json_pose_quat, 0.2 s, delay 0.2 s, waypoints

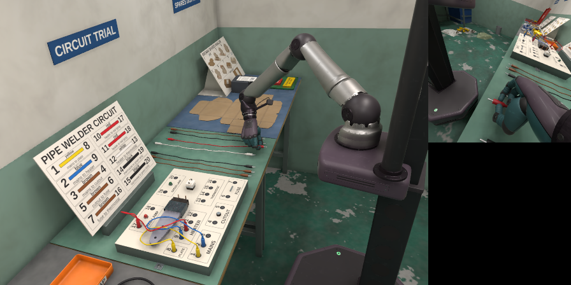R 459 -114 799, -34 -6 -94, -18 98 1, 0, tips 18 35 106, 19 55 108, 6 45 65, -10 41 58, -21 41 52. Base. Camera -59 1083 1591, 46 -73 -50, -86 -50 -7
{"arm": {"position": [0.459, -0.114, 0.799], "rotation": [0.174, 0.089, -0.981, 0.013], "gripper": 0.000, "thumb": [0.018, 0.035, 0.106], "index": [0.019, 0.055, 0.108], "middle": [0.006, 0.045, 0.065], "ring": [-0.010, 0.041, 0.058], "little": [-0.021, 0.041, 0.052]}, "base": [0.000, 0.000, 0.000]}

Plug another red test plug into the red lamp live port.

{"arm": {"position": [0.455, -0.116, 0.858], "rotation": [0.082, 0.109, -0.991, -0.003], "thumb": [0.018, 0.037, 0.105], "index": [0.019, 0.053, 0.106], "ring": [-0.011, 0.042, 0.059], "little": [-0.021, 0.041, 0.053]}, "base": [0.000, 0.001, 0.000]}
